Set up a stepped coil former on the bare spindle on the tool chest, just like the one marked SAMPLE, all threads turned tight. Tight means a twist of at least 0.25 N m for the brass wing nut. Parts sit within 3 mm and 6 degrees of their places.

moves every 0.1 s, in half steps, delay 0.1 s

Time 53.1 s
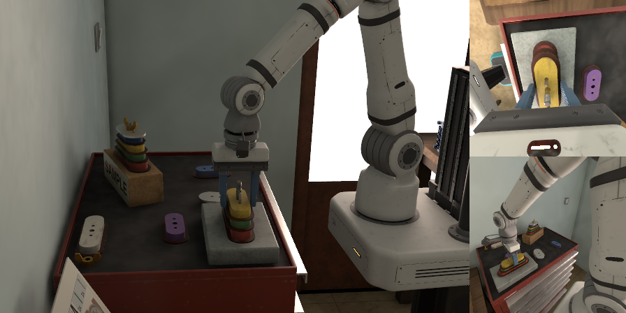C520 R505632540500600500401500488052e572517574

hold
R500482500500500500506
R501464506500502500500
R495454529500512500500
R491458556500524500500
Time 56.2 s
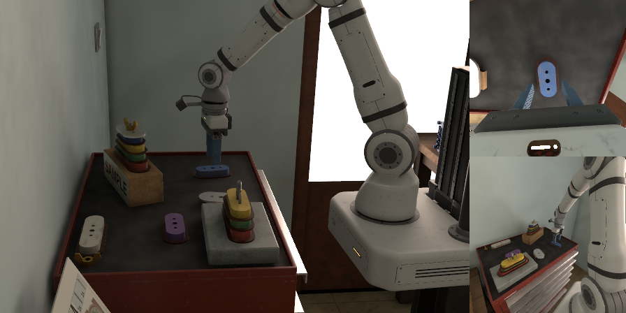C520 R490643631500600500474500597058e554523603

R500530500
R500524500
R500520500
hold
hold
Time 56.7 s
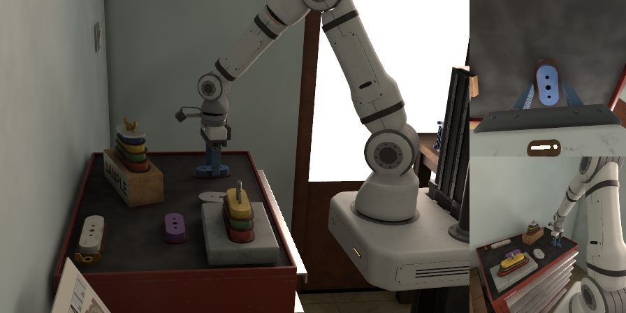C520 R490649631500600500474500597058e551525605

hold
hold
R500500500500498500472
hold
hold
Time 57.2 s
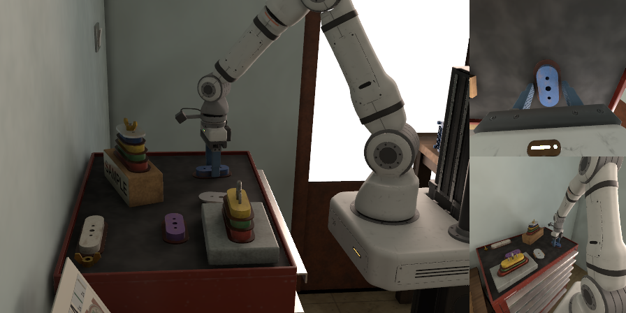C520 R490649631500600500473500596053e551525605

hold
hold
hold
hold
hold
R500480500
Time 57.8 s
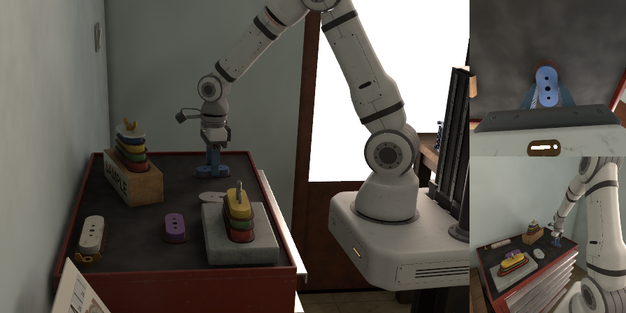C520 R490649631500600500473500596039e551525605

R501458494500498500500
R507438471500488500500
R511430444500476500500
R515432420500464500500
R517440407498458500500
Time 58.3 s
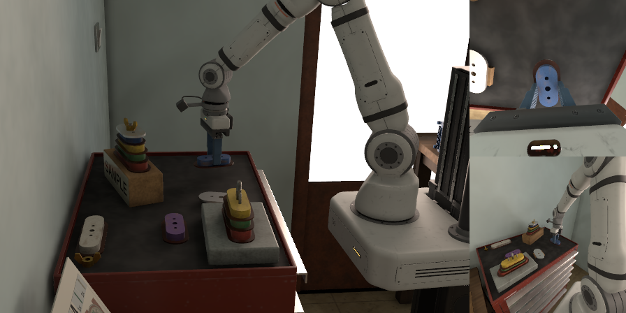C520 R491636623500600501462499592039e562519597

R521450403498456500500
R520454399500456498500
R520458397500454498500
R518462395498454500500
R520464395498454500500
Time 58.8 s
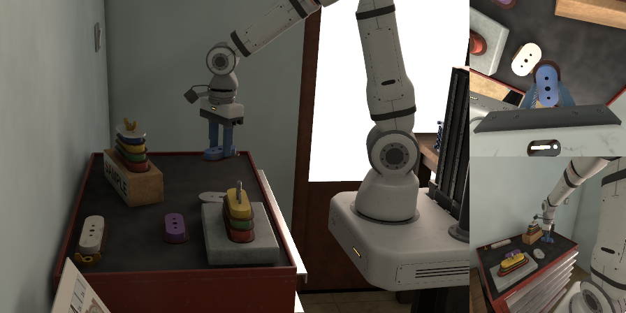C520 R496624597500600501428499570039e575515587

R520466395498452498500
R519466393498452498500
R519468393498452500500
R519470393500452500500
R519472393500452500500
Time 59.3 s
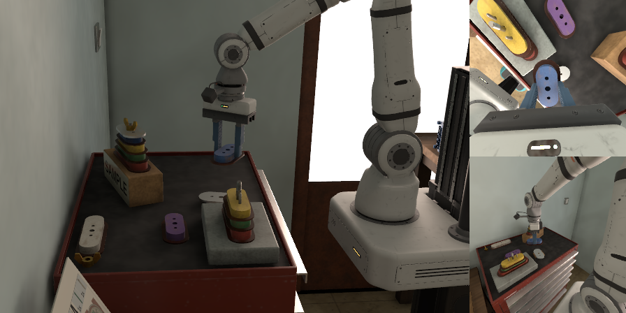C520 R501614567500600501404499529039e583514583

R519476393498452498500
R520482395498454498500
R517494407498460500500
R511506424498468500500
R507518455498480500500
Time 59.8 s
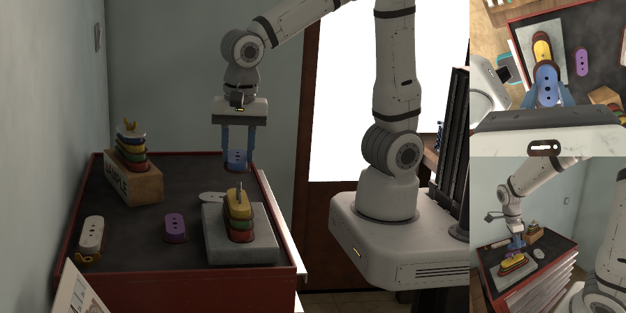C520 R505610544500600500400500494039e582514579

R502524480500490500500
R502516496
hold
R500500500
hold
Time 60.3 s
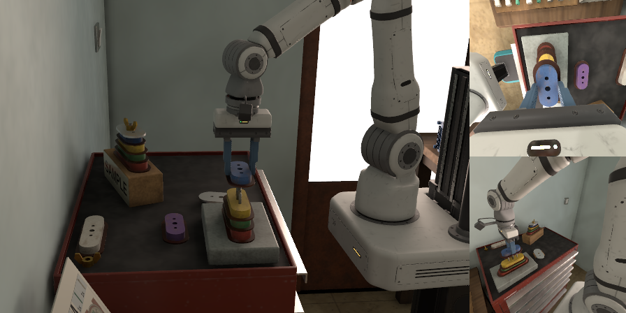C520 R506614540500600500401500488039e580514578

hold
hold
R500504502
R500510502
R500512500
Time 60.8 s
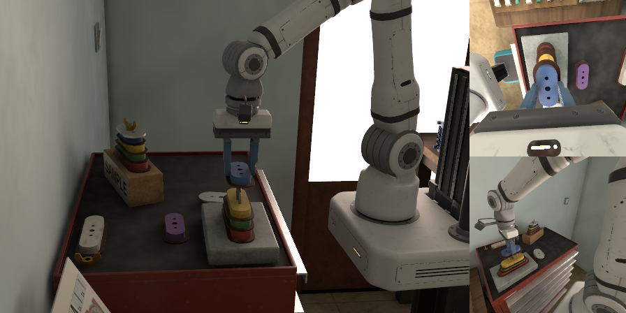C520 R505615540500600500401500488039e580514578

R500508500
R500506500
R500506500
R500504500
hold
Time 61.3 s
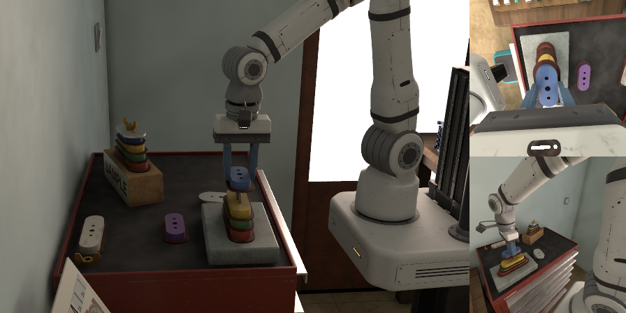C520 R505617540500600500401500488039e579515577

hold
R500514500
R500530500
R500538500
R500536500
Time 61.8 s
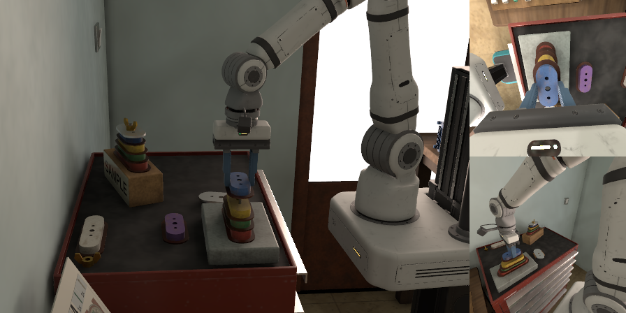C520 R505622540500600500401500488039e577515576

R500526500
R500518500
hold
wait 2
R500502500500500500512
hold
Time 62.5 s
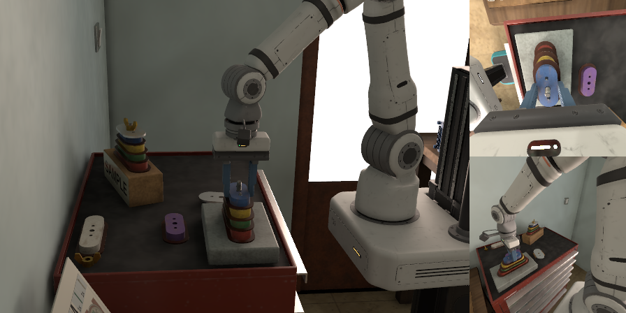C520 R505626540500600500401500488039e574516575

hold
hold
R502500500
hold
R500500500
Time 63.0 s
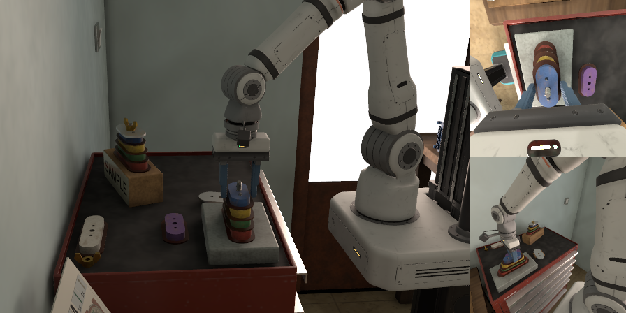C520 R506627540500600500401500488051e574516575

hold
hold
R500482502500502500523
R499466506500506500500
R497460523500524500500
R491464543500546500500
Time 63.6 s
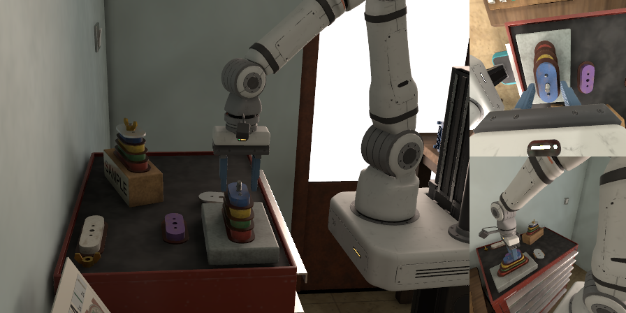C520 R505621542500600500400500495061e577515577

R485472560498566500500
R484482570498576500500
R485492574500580498500
R485498574500582498500
R483502575502582500500
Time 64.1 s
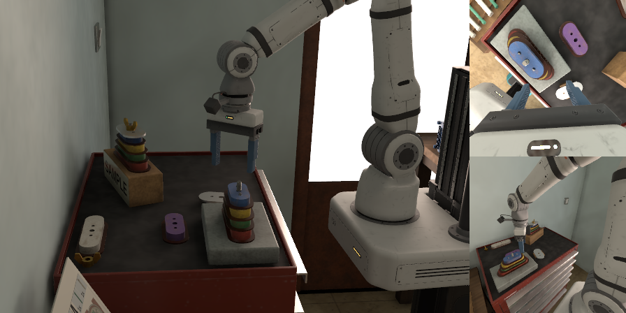C520 R501617562500600499424501565074e580514582

R485506574502580500500
R485514574500580500500
R483526573500580500500
R484546570502576500500
R487566562502568500500
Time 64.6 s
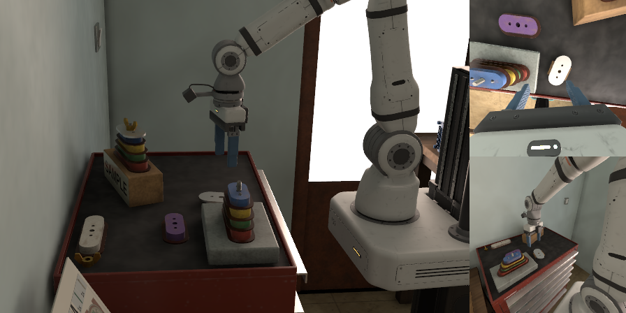C520 R498623579500600500479501598074e576515584

R489572544500548500500
R495568525500526500500
R497550508500510502500
R500534502502504502500
R500516502
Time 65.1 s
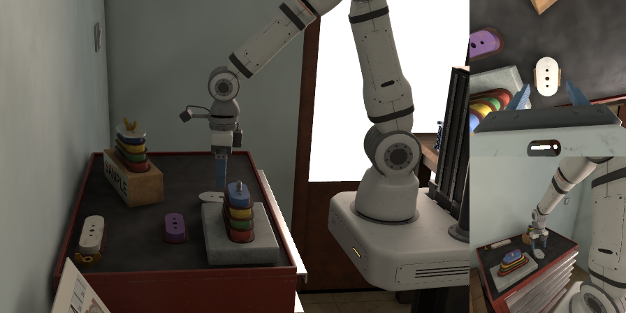C520 R496638585500600500503500600074e566517586

R500506500500500500500
hold
hold
hold
R500512498500506500500
R500526496500512500500
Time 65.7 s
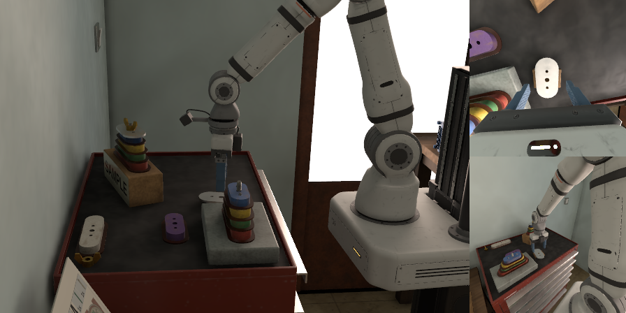C520 R496640585500600500506500600074e565518585

R500534496500510500500
R500532498
R502526500500502500500
R500520500
hold
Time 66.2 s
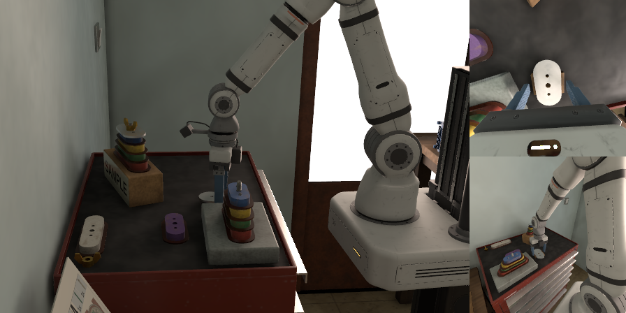C520 R496647585500600500510500599074e559520585

hold
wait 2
R500500500
R500500500500500500471
hold
hold
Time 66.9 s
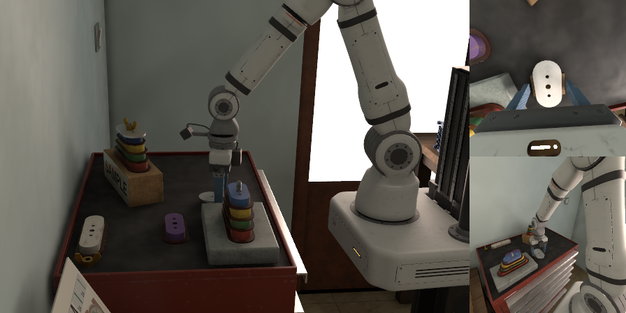C520 R496648585500600500510500600069e559520585

hold
hold
hold
hold
hold
R502480500
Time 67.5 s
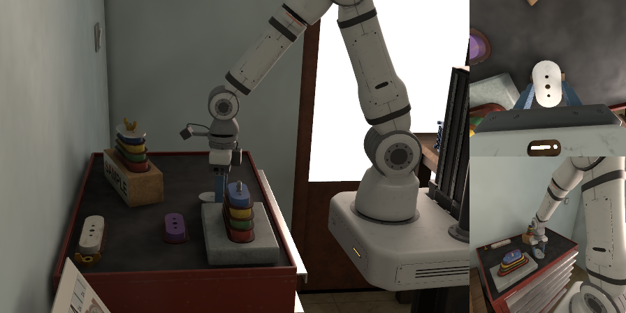C520 R496648585500600500510500600056e559520585

R502458498500498500500
R503428492500490500500
R506408481500478500500
R510402463500456500500
R514410446500438500500
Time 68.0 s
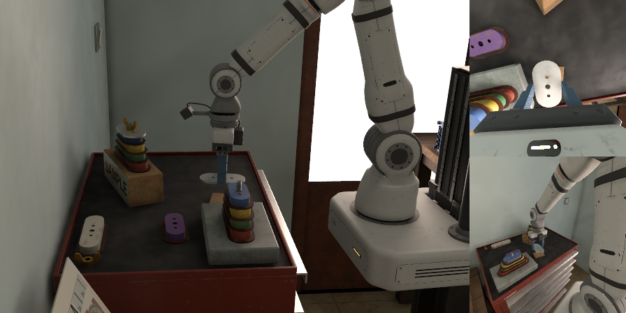C520 R497629580500600500493500600056e573515584

R514426434500424500500
R515442428500418498500
R515456426500416498500
R515464426500414500500
R517470425500414500500
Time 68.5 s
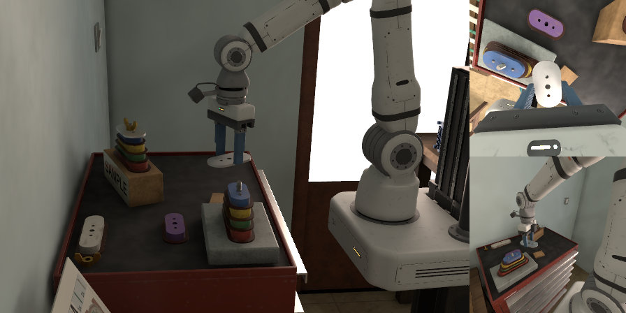C520 R501614562500600500428500569056e582514582

R517476425500414500500
R515482426500416500500
R516488430500420500500
R515502440500432500500
R510514452498446500500
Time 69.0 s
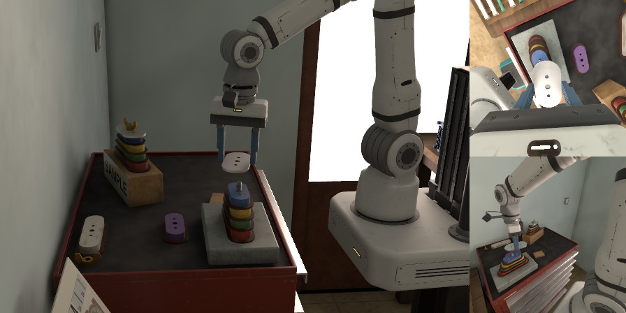C520 R505611542500600501400500498056e582514580

R505524473498468498500
R501526490500486498500
R500516498
hold
hold
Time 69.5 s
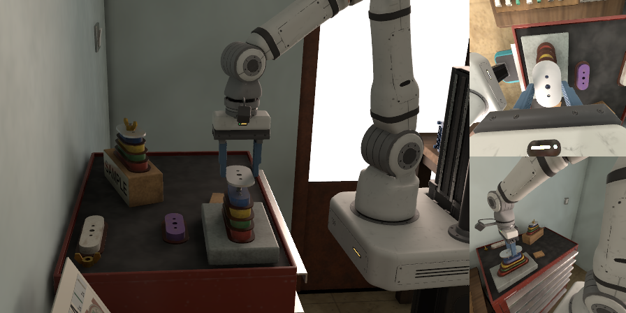C520 R505615540501600500401501488056e579515578

hold
R500506500
R500512500
R500512502
R500508502
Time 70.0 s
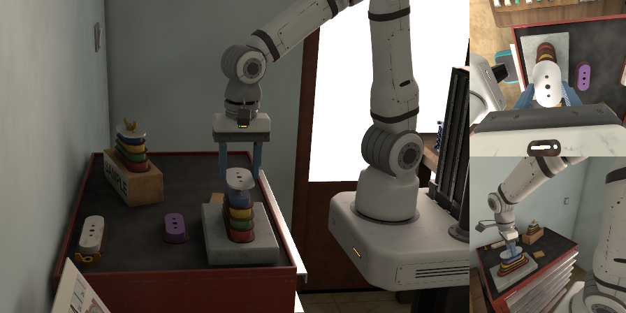C520 R505617540501600500401501488056e579515577

R500506500
R500506498
R500504500
hold
hold
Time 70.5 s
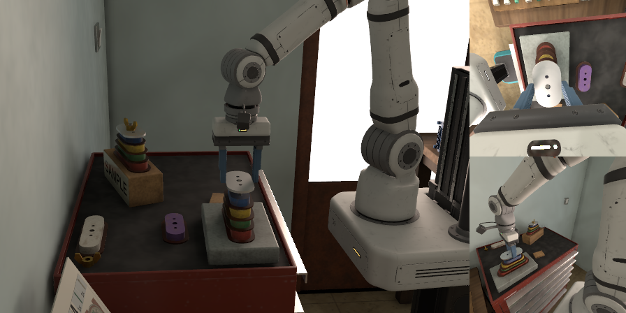C520 R505618540500600500401500488056e578515577

hold
R500512500
R502522500
R500524500
R500516498
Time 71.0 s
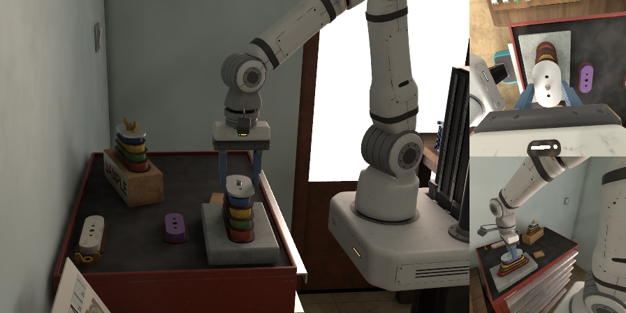C520 R505622540501600500401501488056e576515576

R500508500
hold
hold
R500502500500500500512
hold
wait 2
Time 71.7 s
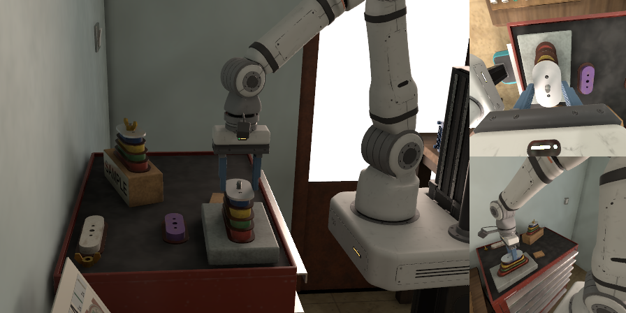C520 R505623540501600500401501488062e576515576

hold
hold
hold
hold
R500480500500500502473
R496462498500502502500
